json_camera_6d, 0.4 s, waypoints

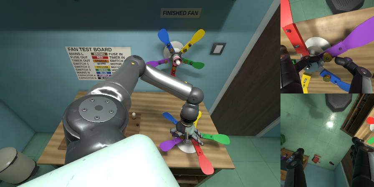R 539 325 133, 0 74 67, -44 -60 66, 126, tips 0 -75 145, 23 74 147, 0 74 147, -23 74 147. L 240 253 709, 7 74 66, -96 -12 24, 36, tips 0 28 129, 23 -103 129, 0 -26 131, -23 -103 129. Base. Head 64 42. Camera 784, 0 -74 -67
{"right": {"position": [0.539, 0.325, 0.133], "rotation": [-0.898, 0.298, -0.325, -0.441, -0.604, 0.664], "gripper": 0.126, "thumb": [0.000, -0.075, 0.145], "index": [0.023, 0.074, 0.147], "middle": [0.000, 0.074, 0.147], "ring": [-0.023, 0.074, 0.147]}, "left": {"position": [0.240, 0.253, 0.709], "rotation": [-0.254, 0.658, -0.709, -0.965, -0.117, 0.236], "gripper": 0.036, "thumb": [0.000, 0.028, 0.129], "index": [0.023, -0.103, 0.129], "middle": [0.000, -0.026, 0.131], "ring": [-0.023, -0.103, 0.129]}, "base": [0.000, 0.000, 0.000], "head": [1.114, 0.739]}

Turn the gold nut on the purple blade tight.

{"right": {"position": [0.539, 0.325, 0.133], "rotation": [-0.898, 0.298, -0.325, -0.441, -0.604, 0.664], "gripper": 0.126, "thumb": [0.000, -0.075, 0.145], "index": [0.023, 0.074, 0.147], "middle": [0.000, 0.074, 0.147], "ring": [-0.023, 0.074, 0.147]}, "left": {"position": [0.240, 0.252, 0.711], "rotation": [0.590, 0.544, -0.596, -0.804, 0.459, -0.378], "gripper": 0.036, "thumb": [0.000, 0.028, 0.129], "index": [0.023, -0.103, 0.129], "middle": [0.000, -0.026, 0.131], "ring": [-0.023, -0.103, 0.129]}, "base": [0.000, 0.000, 0.000], "head": [1.113, 0.739]}
